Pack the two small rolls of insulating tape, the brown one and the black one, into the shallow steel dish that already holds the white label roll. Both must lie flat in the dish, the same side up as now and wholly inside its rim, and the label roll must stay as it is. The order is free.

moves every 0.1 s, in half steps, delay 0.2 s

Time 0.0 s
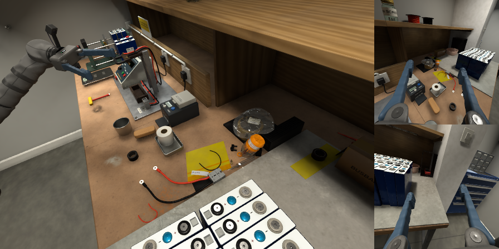C542 R494588136596514524527461412124e357598153 L423557401594513469468510406124e307584370

hold
L497514492506502501500
L491536481515504500500
L483562466526508501500
L476584452535510500500
L474596446542512499500
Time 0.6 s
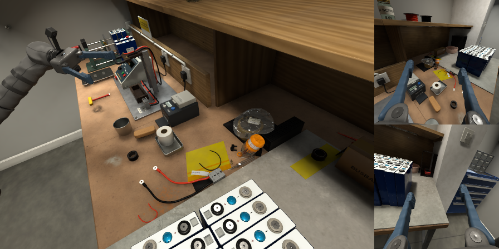C542 R494588136596514524527461412124e357598153 L422562398594516468466517408124e305586367

L473600444544512500500
L476596447546514501500
L479592449546514501460
L484584453546514501460
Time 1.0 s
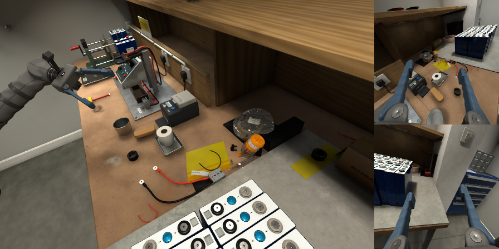C542 R494588136596514524527461412124e357598153 L417579389591524467460540418124e300589355

L489578457543514502460
L494572460532508512500e485500465
L497570463513498525460e492504470
L500564467497488536462e492496483
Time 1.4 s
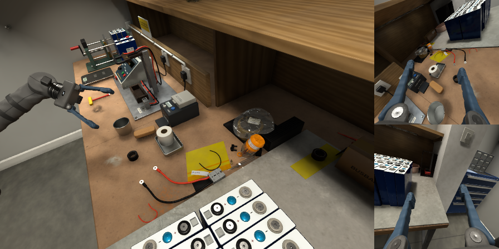C542 R494588136596514524527461412124e357598153 L415594381588534468453559434098e297589347

L502558470488482541500e494492499
L507552475487482543500e505498513
L512544479487482543500e512500532
L516538483487482543500
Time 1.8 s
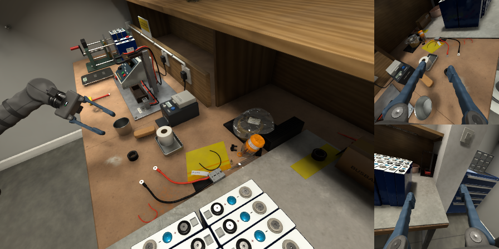C542 R494588136596514524527461412124e357598153 L415603375582550473448547429060e296589345

L518532484487480543500
L519530487487480543500
L519530487488482541500
L518530489488482541500
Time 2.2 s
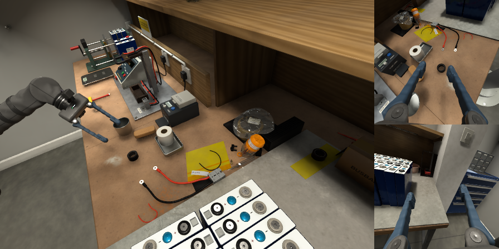C542 R494588136596514524527461412124e357598153 L419611372568570477448525419060e299587356

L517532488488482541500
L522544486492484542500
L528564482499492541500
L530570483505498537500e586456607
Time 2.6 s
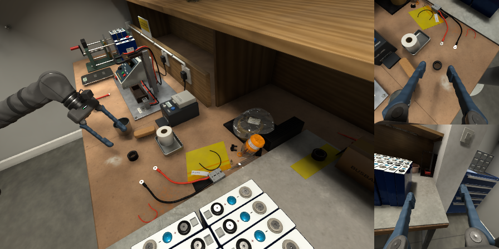C542 R494588136596514524527461412124e357598153 L422617370551583478453506412060e308582374

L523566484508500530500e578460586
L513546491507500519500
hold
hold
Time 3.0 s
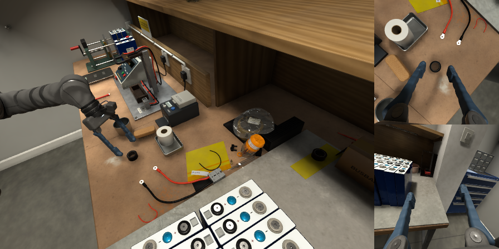C542 R494588136596514524527461412124e357598153 L427628367534592482453500412060e322575390

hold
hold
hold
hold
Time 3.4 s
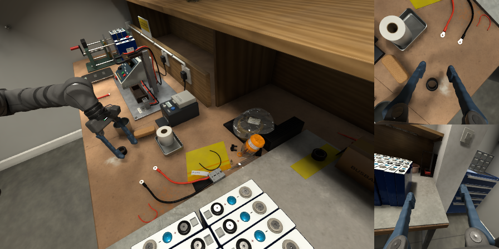C542 R494588136596514524527461412124e357598153 L427629367533593482453500412060e322575390

L482502511
L460504526502502501500
L431504541
L419506547
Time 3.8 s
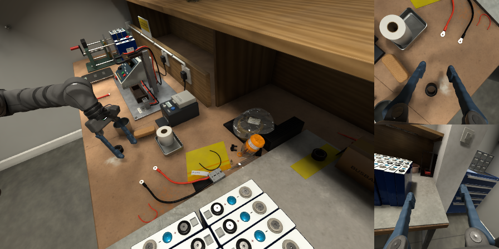C542 R494588136596514524527461412124e357598153 L424629369533593482453500412060e319575388

L425510545
L443518534
L472526518
L494532504
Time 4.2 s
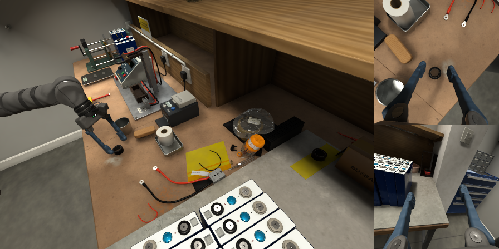C542 R494588136596514524527461412124e357598153 L411631376533593482452500412060e306573378

L508534497
L510532493
hold
L503510497
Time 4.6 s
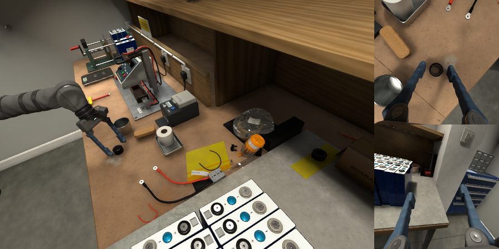C542 R494588136596514524527461412124e357598153 L411636376533593482452500412060e306574377

hold
L500500500499500502468
hold
hold
